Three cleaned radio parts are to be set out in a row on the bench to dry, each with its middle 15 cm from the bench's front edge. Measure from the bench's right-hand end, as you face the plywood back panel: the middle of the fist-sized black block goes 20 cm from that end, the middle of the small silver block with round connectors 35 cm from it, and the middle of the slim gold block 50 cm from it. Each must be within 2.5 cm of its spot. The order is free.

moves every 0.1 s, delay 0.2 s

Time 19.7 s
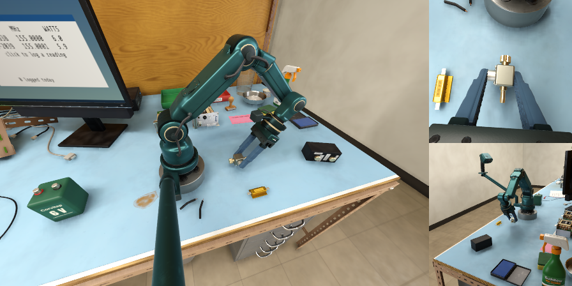C542 R521591328445582485474500596039

hold
R501499502500508500500
R503498504500518499500
R507497507500532498500
R511496510500543498500
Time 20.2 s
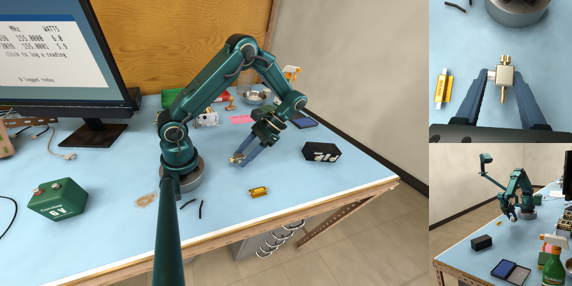C542 R521591328445582486475500597039

R515495511500551498500
R518495512501554499500
R521495511501555500500
R525495511501555500500
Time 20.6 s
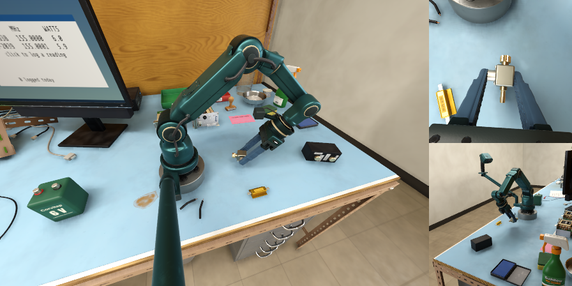C542 R524589331447583515526500596039

R529496509500555501500
R532496508500555501500
R535497506500555501500
R538497504500555500500
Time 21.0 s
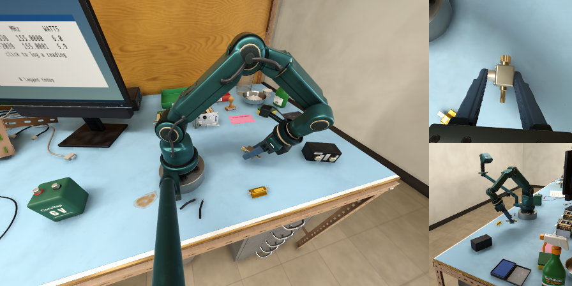C542 R533588335466583544579499562039

R540498501500555500500
R541499499500555501500
R541500496500555501500
R541502494500555500500
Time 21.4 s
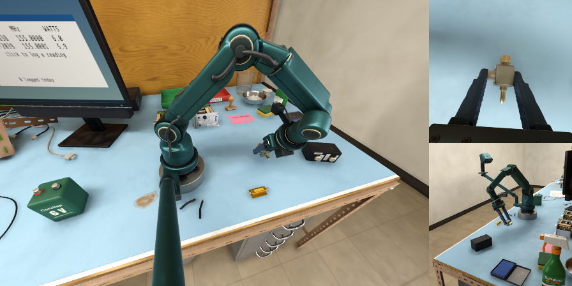C542 R544587336494583555599500511039

R540504492500555500500
R538507491501553499500
R533514491501546499500
R527521492501537498500
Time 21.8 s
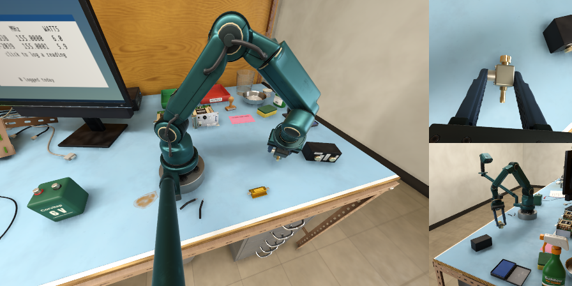C542 R557588335528583548586500449039

R517524494500524499500
R508522496
R503516499
R501510500
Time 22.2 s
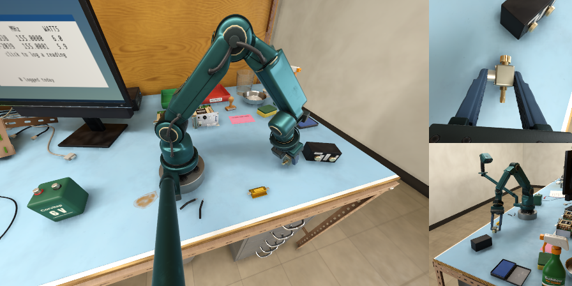C542 R567595332548582530553500415039

hold
R500502500
hold
hold
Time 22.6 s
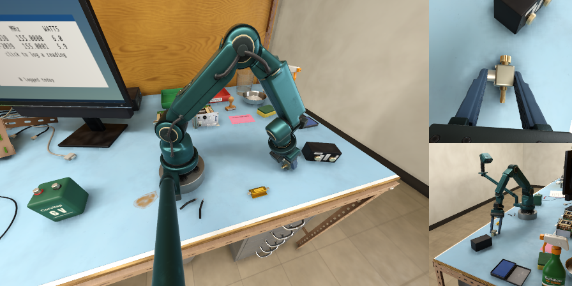C542 R568598332549582529551500414039

hold
R500501500500500500531
hold
hold
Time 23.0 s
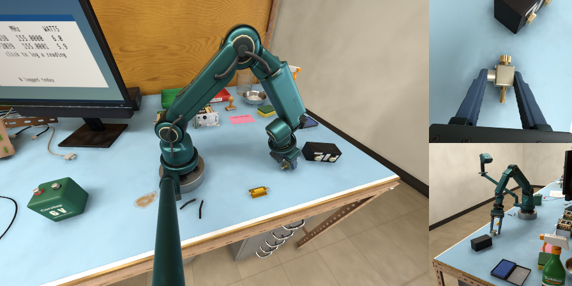C542 R568598332549582529552500414045

hold
R499497500
R497492499
R493480496
R487466491500501500500
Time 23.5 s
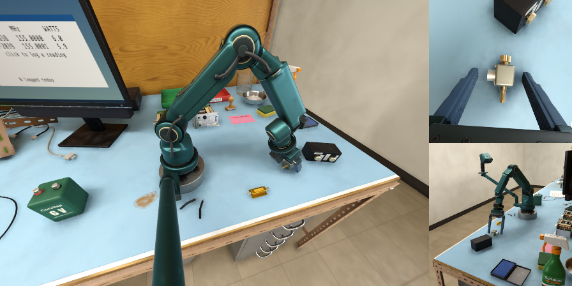C542 R568598332549582529552500414070

R476460481501504501500
R462466468501508502500
R450479458501512502484
R443493452501515503500
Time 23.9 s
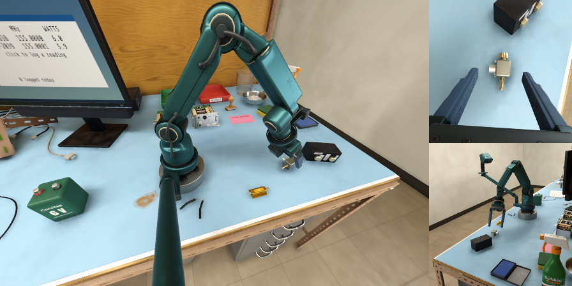C542 R561586327550582528548501412070

R441504452500516504500
R442514453497516505500
R451519461496513506500
R466521473496509505500
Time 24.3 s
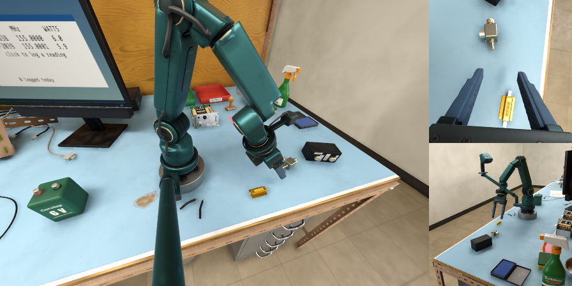C542 R544584313551583521535503406054

R482518485497505504500
R492512493
hold
hold
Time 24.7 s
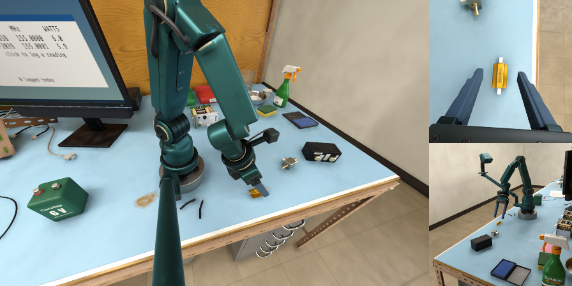C542 R534590304549586513525500403054

hold
hold
R501505501500499500500
R503511503500498500500
R504517503500498500500
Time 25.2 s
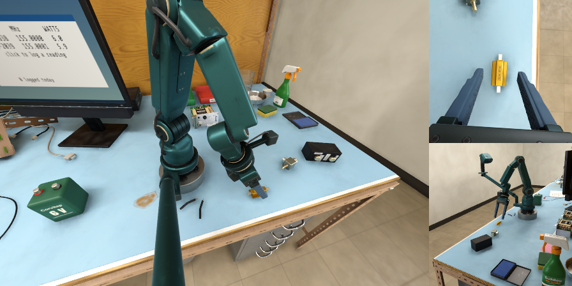C542 R533592304548587512525500403054

R505520503500498500500
R504517502
R504513501
hold
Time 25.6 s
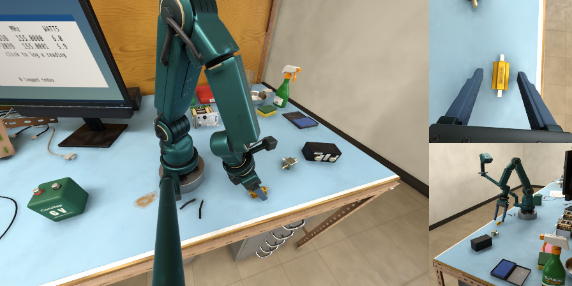C542 R535597305548587513527500404054

hold
hold
R500500500500500500460
R500500500500500500460
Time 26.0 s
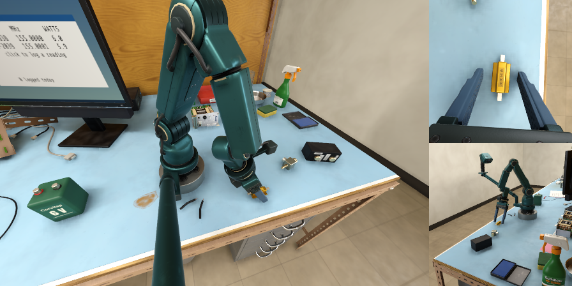C542 R535599305548587513527500404054

R500500500500500500460
R500500500500500500479
hold
hold
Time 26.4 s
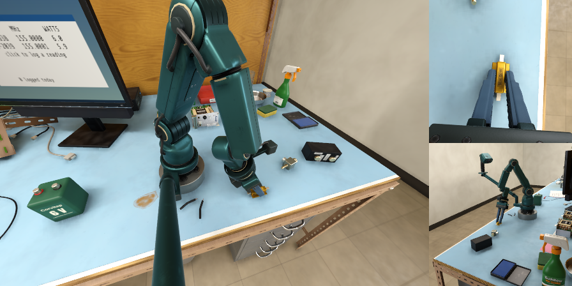C542 R535599305548587513527500404015

R500499500
R498495500
R497489500
R495484499
R495482499
R496486499
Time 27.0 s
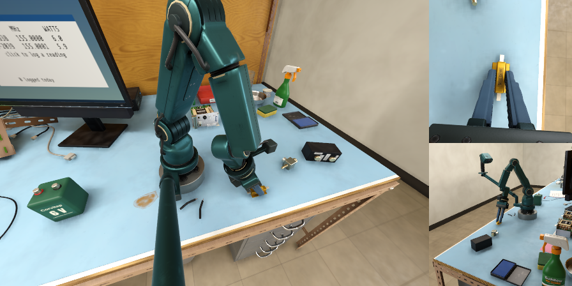C542 R535598305548587513527500404015

hold
hold
hold
hold
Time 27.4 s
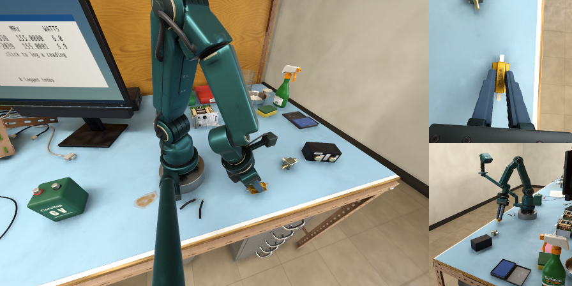C542 R534593305548587513527500404015

R498497510500495500500
R497496522500490499500
R494497538500483500500
R492501546500480500500
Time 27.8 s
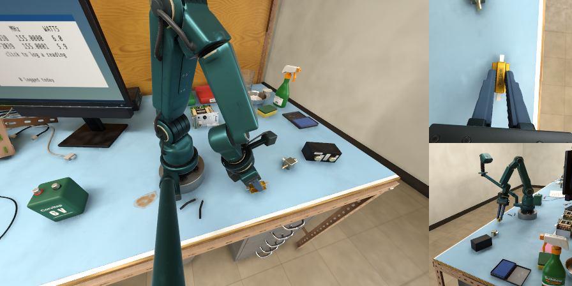C542 R533592306547587515530500404015

R493508540501482500500
R495515527501488500500
R498518514
R500517506
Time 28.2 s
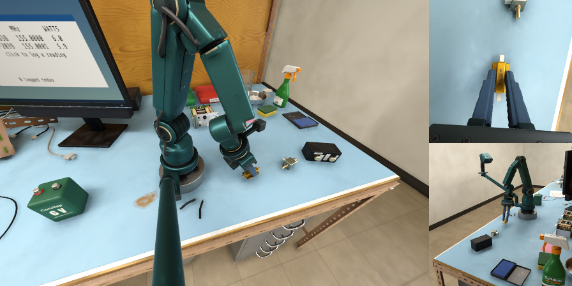C542 R531594320543587525549500413015

R500512501500499500500
R500508500
hold
R500502500
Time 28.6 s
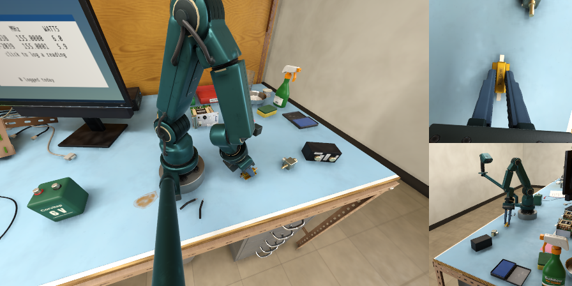C542 R531599322543587526551500414015

hold
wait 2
R501501500500500500539
hold
hold
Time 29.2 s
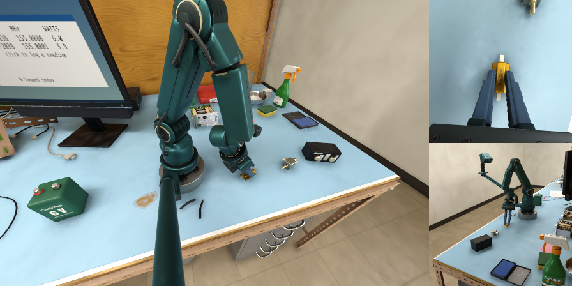C542 R531599322543587526551500414015

R500500500
R499497500
R498493499
R497486499
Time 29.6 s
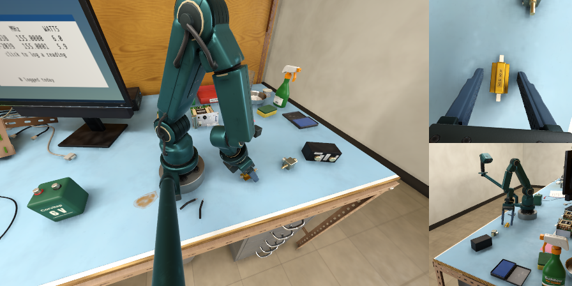C542 R531599322543587526551500414054

R495479497
R493473496500500500526
R492468495
R491462495
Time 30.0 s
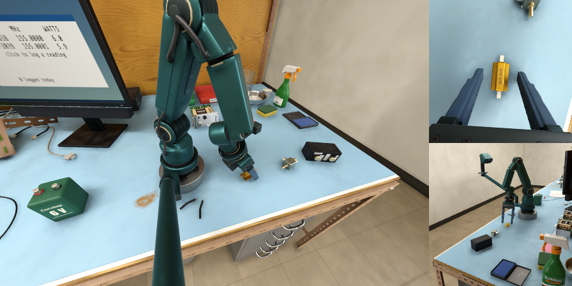C542 R530596321543587526551500414054

R489456493
R488455492
R489459492
R491470494
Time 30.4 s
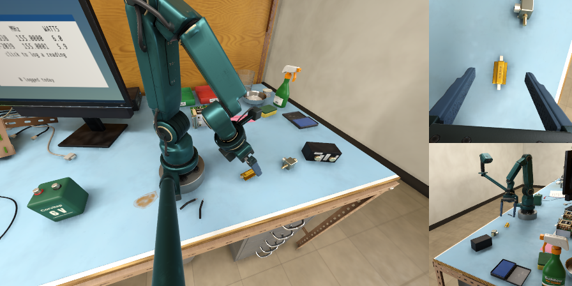C542 R527583320543586526552500415080

hold
hold
hold
hold
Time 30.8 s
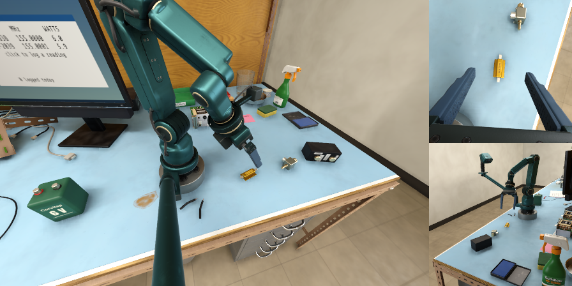C542 R524572318543587526551500414080

hold
hold
hold
hold
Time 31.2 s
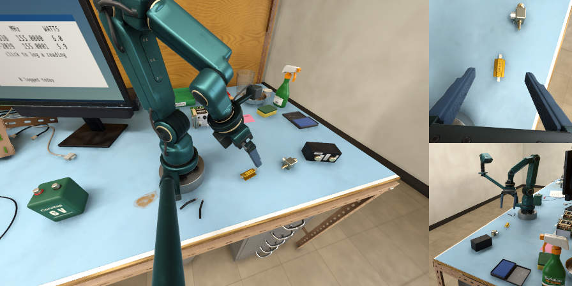C542 R524572318543587526551500414080

hold
hold
hold
hold
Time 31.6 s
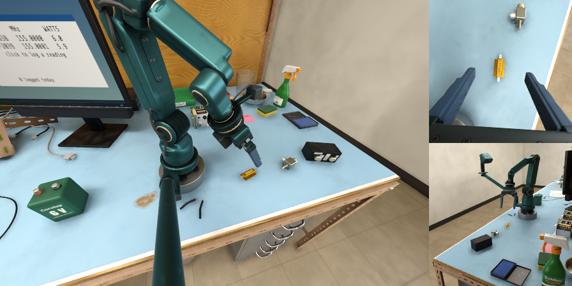C542 R524572318543587526551500414080

done
